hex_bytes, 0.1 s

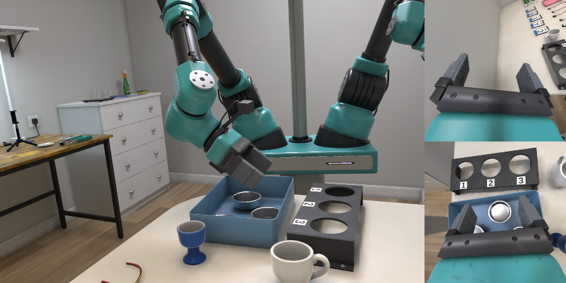R 76 214 677, 74 62 -27, -34 -1 -94, 82. L 501 6 716, -29 17 -94, -76 56 34, 94. Camera 328, -2 21 98, 100 9 0

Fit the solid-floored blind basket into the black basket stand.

7F380581880080080020B8008007FF800800800000
